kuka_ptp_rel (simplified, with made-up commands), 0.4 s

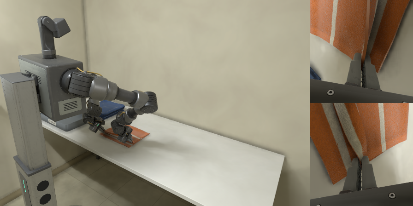R joints 70 18 -130 104 -23 -65 -126, 485 -123 32, 62 9 -78, 77 11 63, 4. L joints 69 -3 -136 104 -82 -64 138, 429 128 33, 62 9 -78, -77 -11 -63, 4. Torso joints 866. Base. Camera -431 -1150 850, 70 62 -36, 67 -74 4

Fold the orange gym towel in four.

R: PTP_REL {A1 -0.86, A2 0.02, A3 -1.45, A4 0.26, A5 4.70, A6 -1.99, A7 -3.31}
R: GRIP(0.0)
L: PTP_REL {A1 1.03, A2 -5.81, A3 -7.52, A4 -0.39, A5 0.59, A6 2.22, A7 8.28}
L: GRIP(6.3)
